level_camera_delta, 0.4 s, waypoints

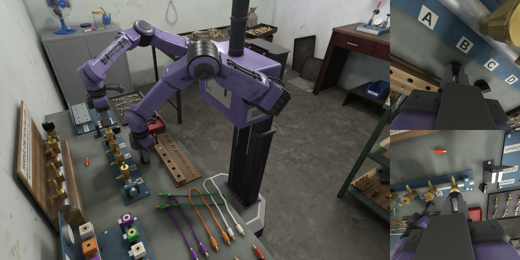R -374 553 788, 0 100 0, -49 0 87, 16. L -216 687 711, 0 100 0, -80 0 60, 16. Base. Camera 1548, -1 61 79, 100 1 0

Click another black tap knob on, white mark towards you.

R501505500500500500485 L499486499500500500484 B500500499
